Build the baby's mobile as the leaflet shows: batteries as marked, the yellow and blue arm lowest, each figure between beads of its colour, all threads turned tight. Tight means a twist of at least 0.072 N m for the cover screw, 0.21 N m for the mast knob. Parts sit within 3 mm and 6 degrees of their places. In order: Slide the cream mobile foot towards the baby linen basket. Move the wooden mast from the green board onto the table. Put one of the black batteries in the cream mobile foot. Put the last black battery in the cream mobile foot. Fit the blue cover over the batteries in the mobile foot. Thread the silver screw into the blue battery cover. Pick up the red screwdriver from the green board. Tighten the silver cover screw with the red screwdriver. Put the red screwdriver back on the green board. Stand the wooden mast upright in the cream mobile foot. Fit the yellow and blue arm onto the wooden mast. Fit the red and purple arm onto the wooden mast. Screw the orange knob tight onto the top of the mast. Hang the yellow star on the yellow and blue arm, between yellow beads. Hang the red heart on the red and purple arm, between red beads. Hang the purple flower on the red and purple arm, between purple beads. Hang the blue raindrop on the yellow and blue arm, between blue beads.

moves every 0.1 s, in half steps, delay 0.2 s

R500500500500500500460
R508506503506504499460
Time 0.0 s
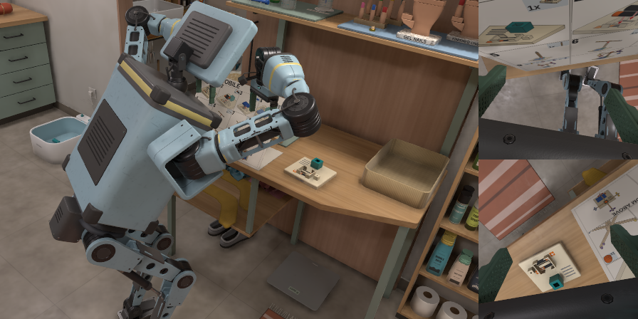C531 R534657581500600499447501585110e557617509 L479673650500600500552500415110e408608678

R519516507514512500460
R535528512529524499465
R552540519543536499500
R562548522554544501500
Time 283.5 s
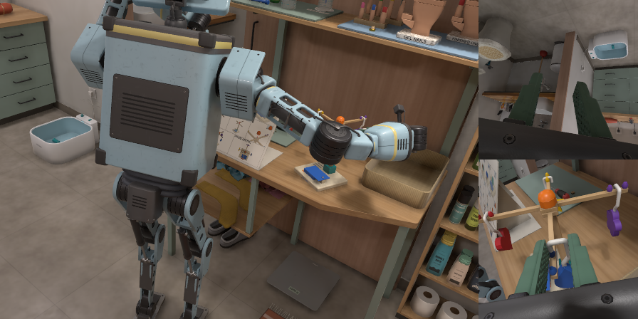C531 R624657573455536582587498548023e577632498 L460637688480574564405500469036e398573662

R497514493
R499516494
R499516497
R499512497
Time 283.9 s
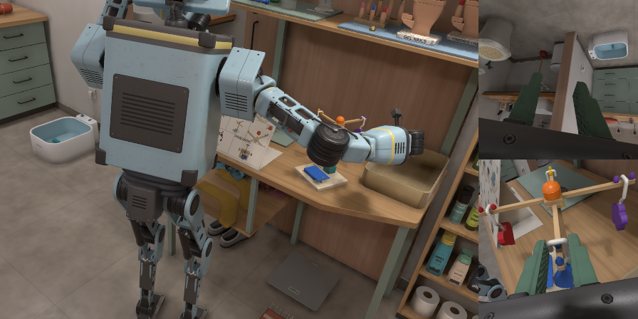C531 R623660572455536582587498548023e576633498 L460637688480574564405500469036e398573662

R500508500
R500504500
R500502500500500500513
hold
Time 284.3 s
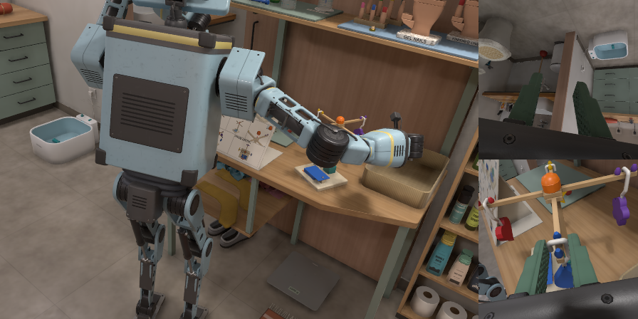C531 R623663571455536582587498548023e576634498 L460637688480574564405500469036e398573662

hold
hold
hold
hold
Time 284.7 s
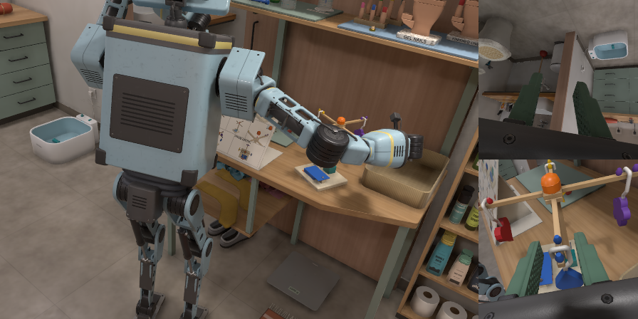C531 R623663571455536582587498548036e576634498 L460637688480574564405500469036e398573662

hold
hold
hold
hold
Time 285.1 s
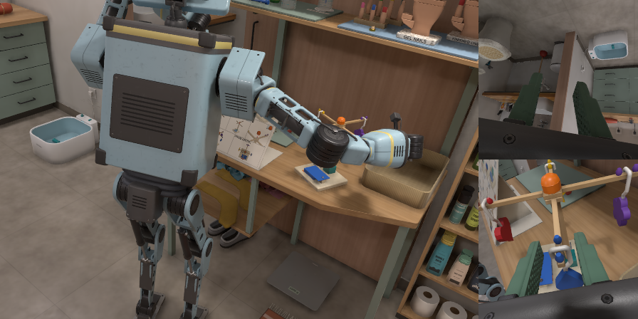C531 R623663571455536582587498548036e576634498 L460637688480574564405500469036e398573662

hold
hold
hold
hold
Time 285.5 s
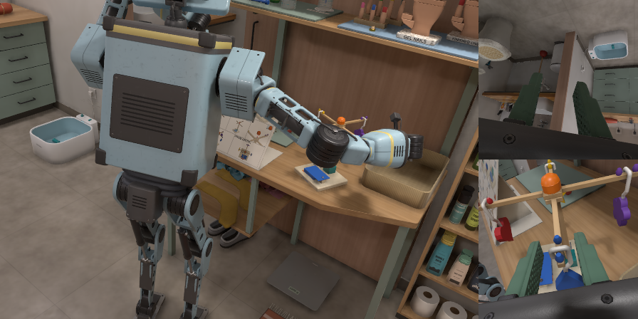C531 R623663571455536582587498548036e576634498 L460637688480574564405500469036e398573662

R503498495
R507498488502500501500
R512496477
R515494469501500503500
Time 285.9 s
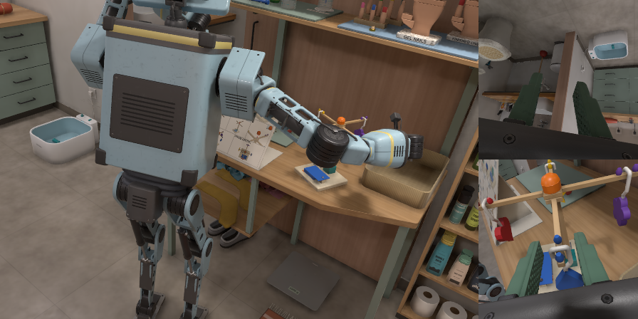C531 R623663571455536582587498548036e576634498 L460637688480574564405500469036e398573662

R509492463499500502500e497500498
R496494462496500500500
R474496462492500497500
R455496467489500495500
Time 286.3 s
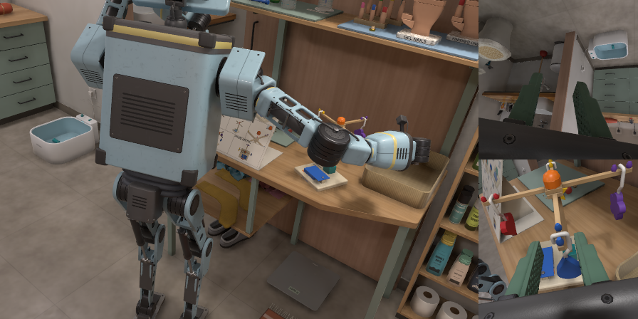C531 R625662563455535582588499548036e575633497 L460637688480574564405500469036e398573662

R438498482485500490500
R429500500483500489500
R424502516482500491500e446484459
R425504529482500491500e452486467
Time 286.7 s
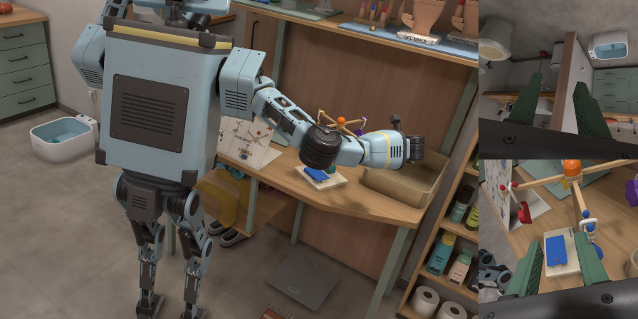C531 R614661558457546578588499548036e564630487 L460637688480574564405500469036e398573662

R430508536482500491500e464482475
R438514539482500491500e476478482
R448514538486500491500e486480489
R456518536488498493500e495488497
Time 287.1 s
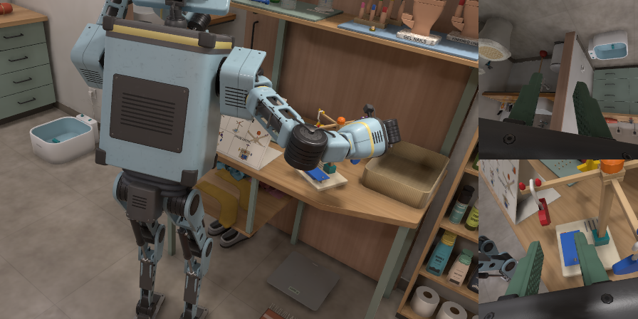C531 R599662565461559571588500548036e556626481 L460637688480574564405500469036e398573662

R469514527492500495500
R480508516495500497500
R491502506
R497502501
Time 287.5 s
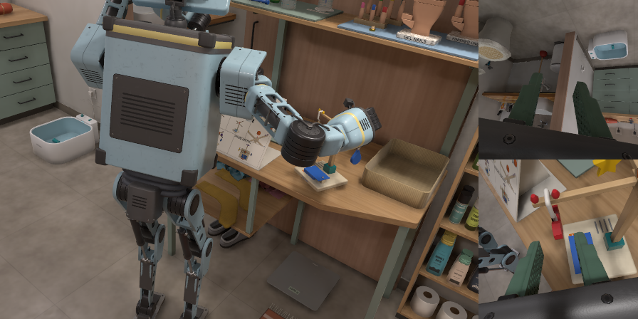C531 R591666571464566566588500548036e555624481 L460638688480574564405500469036e398573662

hold
hold
R497508508
R493516515497500501500
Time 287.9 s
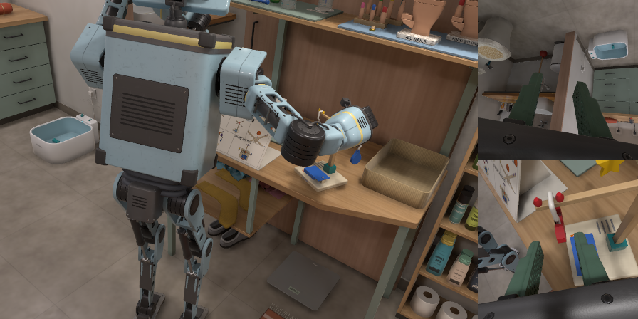C531 R589666572464566566588499548036e555623481 L460637688480574564405500469036e398573662

R488526523497502501500
R485532528
R487532528
R490526524
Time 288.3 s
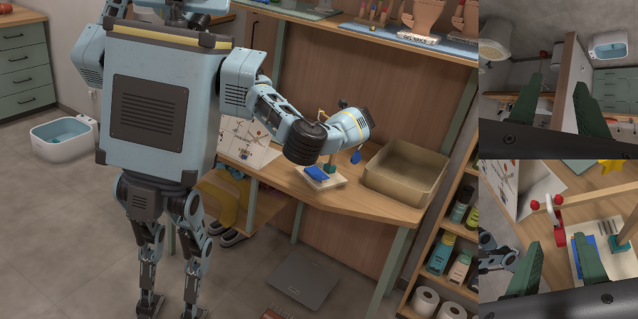C531 R588669575464567565588500548036e557624482 L460637688480574564405500469036e398573662

R492518516
R494512510
hold
hold
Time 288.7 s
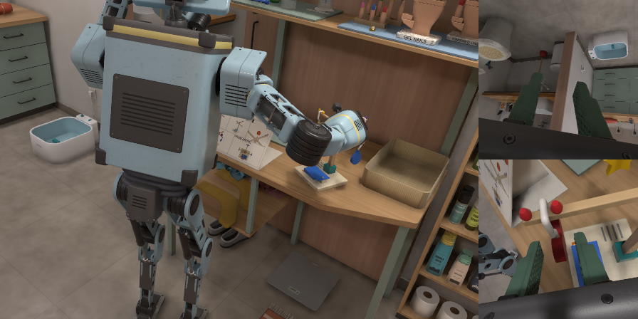C531 R585675580464567565588501548036e559625483 L460637688480574564405500469036e398573662

hold
R500500500500500500497
hold
R500500500500500500497
